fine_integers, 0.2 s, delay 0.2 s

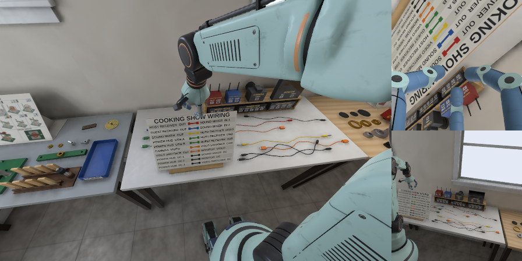R 451 148 342, 30 1 -95, 93 22 29, 28, tips 0 -26 145, 18 10 144, -18 10 144. Base. Head -8 51. Camera 48 199 696, 63 -9 -78, -14 -99 0
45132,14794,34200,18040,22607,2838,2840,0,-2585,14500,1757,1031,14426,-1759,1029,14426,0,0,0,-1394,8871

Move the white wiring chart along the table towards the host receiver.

46920,15025,31701,20045,20529,3692,4029,0,-2785,14600,2458,1357,14661,-2457,1359,14661,2,-19,1,-1394,8872
